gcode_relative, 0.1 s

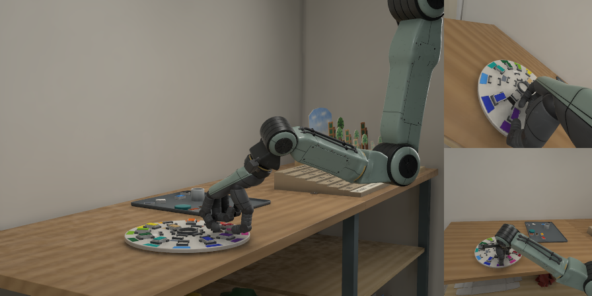R 388 378 25, 0 0 -100, 100 4 0, 17, tips 22 31 129, 23 81 131, 8 53 88, -13 48 79. Base. Camera -444 1566 364, 58 -81 -10, -82 -58 0

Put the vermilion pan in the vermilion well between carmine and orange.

G91 G1 X3.7 Y-5.3 Z4.1 A0.0 B0.0 C-1.3 S16.5
